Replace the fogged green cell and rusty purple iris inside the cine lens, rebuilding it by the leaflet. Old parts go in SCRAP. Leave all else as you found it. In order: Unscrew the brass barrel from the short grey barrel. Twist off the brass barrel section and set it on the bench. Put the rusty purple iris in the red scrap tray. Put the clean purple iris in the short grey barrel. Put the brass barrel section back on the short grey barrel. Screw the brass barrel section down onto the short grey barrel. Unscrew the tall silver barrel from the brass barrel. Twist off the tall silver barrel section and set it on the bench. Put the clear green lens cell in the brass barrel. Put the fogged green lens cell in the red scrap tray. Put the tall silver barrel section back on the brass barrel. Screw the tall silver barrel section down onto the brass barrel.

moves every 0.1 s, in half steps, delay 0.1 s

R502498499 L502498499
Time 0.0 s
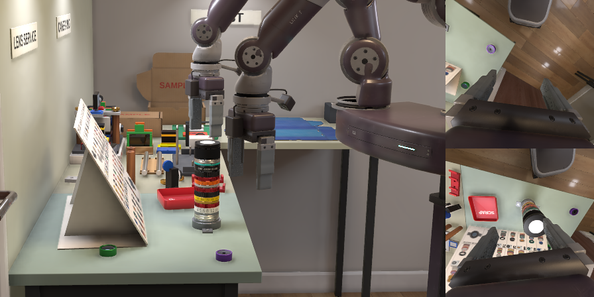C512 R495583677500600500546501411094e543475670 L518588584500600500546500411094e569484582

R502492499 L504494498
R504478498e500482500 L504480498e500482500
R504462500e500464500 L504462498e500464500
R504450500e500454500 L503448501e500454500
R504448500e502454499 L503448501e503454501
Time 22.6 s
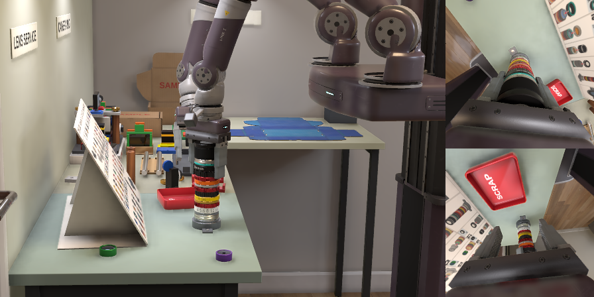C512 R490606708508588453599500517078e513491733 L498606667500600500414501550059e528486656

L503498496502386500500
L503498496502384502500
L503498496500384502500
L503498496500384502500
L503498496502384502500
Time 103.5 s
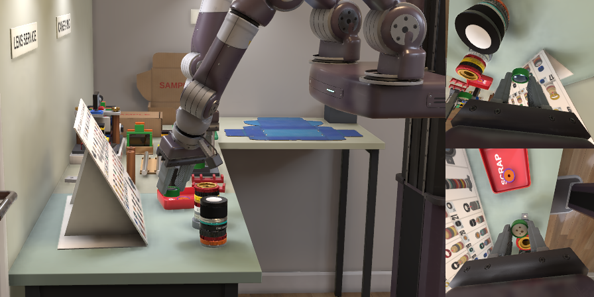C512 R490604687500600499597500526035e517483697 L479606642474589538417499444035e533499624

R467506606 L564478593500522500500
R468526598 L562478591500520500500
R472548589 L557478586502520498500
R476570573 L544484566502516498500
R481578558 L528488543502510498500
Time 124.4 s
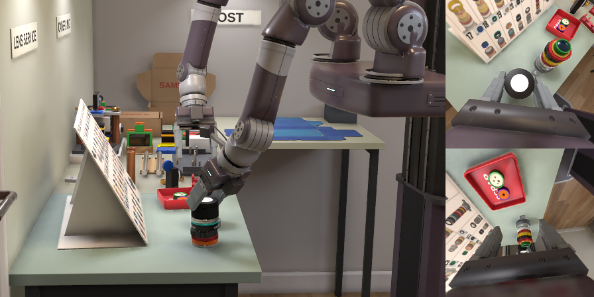C512 R490606708508588452599500516078e511490733 L496614637457575550576500565058e545506616

hold
L502502500
L502500500500500498524
hold
L502500500500500500500e494500499
Re504500499 Le492496499
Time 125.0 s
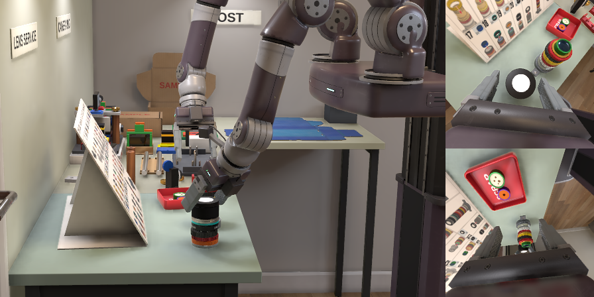C512 R490606708508588452599500516078e510490733 L495614637458576550576499565082e545506616

hold
Le506502503
Re498502500 Le515506506
hold
L502498500496498497500
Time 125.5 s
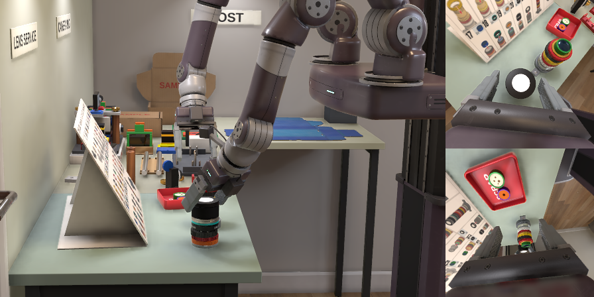C512 R490606708508588452599500516078e511491733 L495614637458576550576500565082e545506617

L502500500491496492500
L502502500484494485500
L502502500479492480500
L502502500475490478500
L504500499474490475500
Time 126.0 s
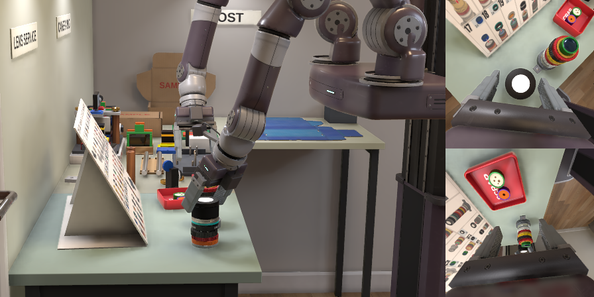C512 R490606708508588452599500516078e511491733 L496615637465586538573499568082e544503621

L504500499474490475500
L504500501476492476500
L504500501478492474500
L504500499478490474500
L502498498481492481500
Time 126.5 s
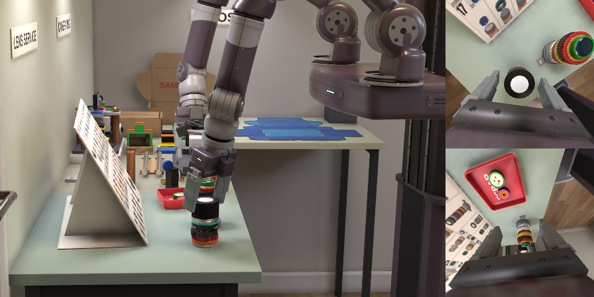C512 R490606708508588452599500516078e511491733 L496615636484597516567499574082e531494628

L500498502486494488500
L499496504492496489500
L502496500492496489500
L504498501491496491500
L502498498491496492500
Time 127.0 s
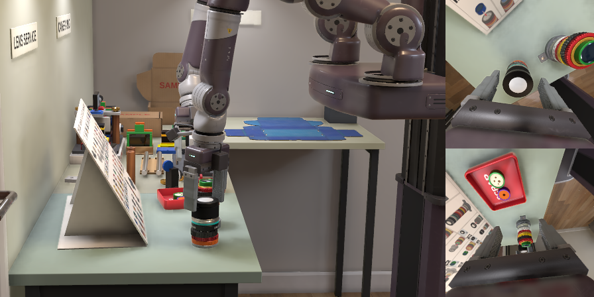C512 R490606708508588452599500516078e511490733 L497615637497600504564499577082e518490634

L502496498495496495500
hold
L500498498
hold
hold
hold
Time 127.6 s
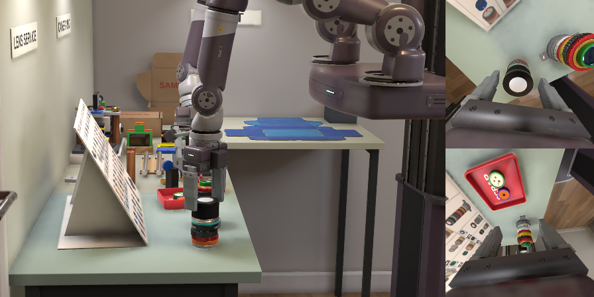C512 R490606708508588452599500516078e511491733 L497615636500600501562499579082e518491636

L503512496
L503530492498502500488
L505554493
L503568494
L502562498
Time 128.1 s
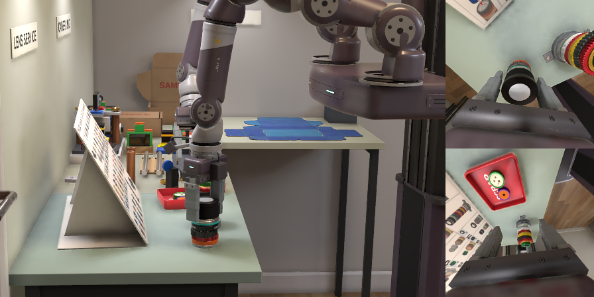C512 R490606708508588452599500516078e511491733 L497623635500600500563500578070e516496635

L502542498
L502520500
hold
hold
hold
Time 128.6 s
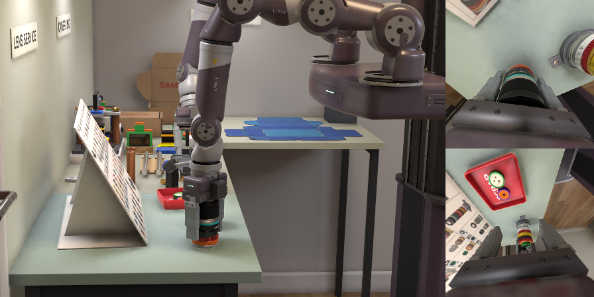C512 R490606708508588452599500516078e511490733 L497631635500600500562500578070e514506635

L502498498500500500460
L502498498500500500460
L502498498500500500460
L502498500500500500490
L502498500500498500490
L502498500500500502490
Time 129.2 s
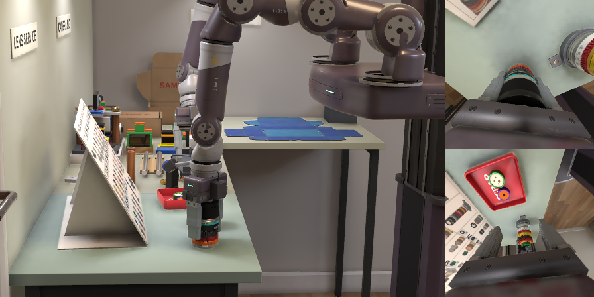C512 R490606708508588452599500516078e511491733 L497631635500600500562500578059e514506635

hold
L502498498500500500500
hold
hold
hold
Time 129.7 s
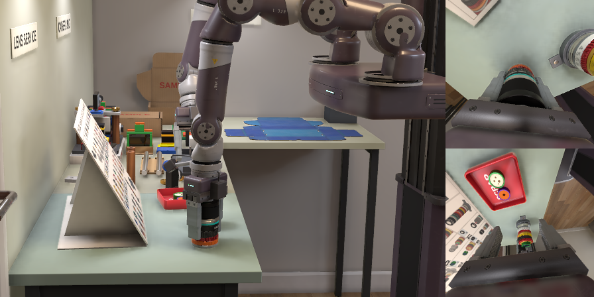C512 R490606708508588452599500516078e511491733 L497631635500600500562500578059e514506635

L502486500
L502468502
L502446512500498500500
L502428525
L503420531500496500500
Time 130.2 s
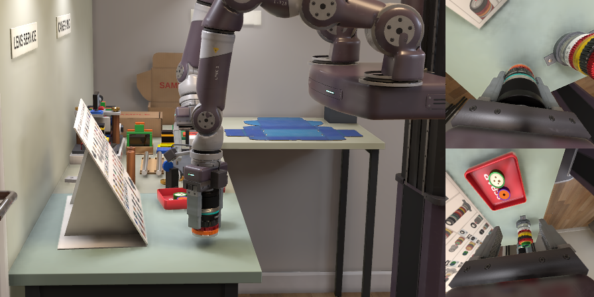C512 R490606708508588452599500516078e511490733 L497624637500600500561500579059e515500636

L503418533
L502420535502496500500
L503424533502496498500
L504438525500496498500
L501456516
